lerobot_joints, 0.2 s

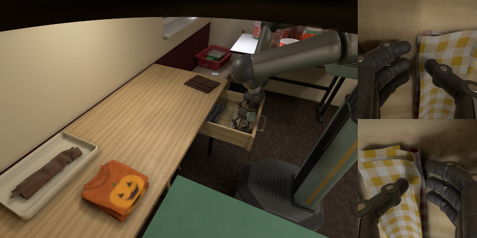R joints 68 25 -122 106 -52 -42 -14, 375 -122 683, 20 -3 -98, -98 0 -20, 21, tips 0 -20 145, 23 19 147, 0 19 147, -23 19 147. L joints 69 14 -123 101 -56 -36 -5, 366 61 683, 16 2 -99, 99 -2 16, 17, tips 0 18 145, 23 -17 147, 0 -17 146, -23 -17 146. Torso joints 764. Base. Camera 331 966 1446, 32 -70 -64, -91 -42 1
{"right_j1.pos": 67.7, "right_j2.pos": 24.8, "right_j3.pos": -122.5, "right_j4.pos": 105.6, "right_j5.pos": -52.3, "right_j6.pos": -42.2, "right_j7.pos": -13.7, "right_grip.pos": 17, "right_thumb_x.pos": 0.0, "right_thumb_y.pos": -20.2, "right_thumb_z.pos": 144.9, "right_index_x.pos": 23.0, "right_index_y.pos": 18.7, "right_index_z.pos": 146.6, "right_middle_x.pos": 0.0, "right_middle_y.pos": 18.8, "right_middle_z.pos": 146.7, "right_ring_x.pos": -23.0, "right_ring_y.pos": 18.8, "right_ring_z.pos": 146.7, "left_j1.pos": 69.1, "left_j2.pos": 13.6, "left_j3.pos": -123.5, "left_j4.pos": 100.9, "left_j5.pos": -55.7, "left_j6.pos": -36.4, "left_j7.pos": -5.4, "left_grip.pos": 14, "left_thumb_x.pos": 0.0, "left_thumb_y.pos": 18.4, "left_thumb_z.pos": 145.0, "left_index_x.pos": 23.0, "left_index_y.pos": -16.8, "left_index_z.pos": 146.6, "left_middle_x.pos": 0.0, "left_middle_y.pos": -16.7, "left_middle_z.pos": 146.5, "left_ring_x.pos": -23.0, "left_ring_y.pos": -17.1, "left_ring_z.pos": 146.4, "t1.pos": 764.4, "forward.pos": 0.0, "left.pos": 0.0, "turn_left.pos": 0.0}

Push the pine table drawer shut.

{"right_j1.pos": 68.0, "right_j2.pos": 25.6, "right_j3.pos": -121.9, "right_j4.pos": 105.1, "right_j5.pos": -52.5, "right_j6.pos": -38.6, "right_j7.pos": -14.9, "right_grip.pos": 17, "right_thumb_x.pos": 0.0, "right_thumb_y.pos": -20.1, "right_thumb_z.pos": 144.9, "right_index_x.pos": 23.0, "right_index_y.pos": 18.6, "right_index_z.pos": 146.5, "right_middle_x.pos": 0.0, "right_middle_y.pos": 18.7, "right_middle_z.pos": 146.7, "right_ring_x.pos": -23.0, "right_ring_y.pos": 18.8, "right_ring_z.pos": 146.6, "left_j1.pos": 69.2, "left_j2.pos": 14.4, "left_j3.pos": -123.1, "left_j4.pos": 100.6, "left_j5.pos": -55.3, "left_j6.pos": -33.9, "left_j7.pos": -6.8, "left_grip.pos": 14, "left_thumb_x.pos": 0.0, "left_thumb_y.pos": 18.6, "left_thumb_z.pos": 145.0, "left_index_x.pos": 23.0, "left_index_y.pos": -17.0, "left_index_z.pos": 146.6, "left_middle_x.pos": 0.0, "left_middle_y.pos": -16.6, "left_middle_z.pos": 146.4, "left_ring_x.pos": -23.0, "left_ring_y.pos": -17.4, "left_ring_z.pos": 146.4, "t1.pos": 764.4, "forward.pos": -0.2, "left.pos": 0.0, "turn_left.pos": 0.0}
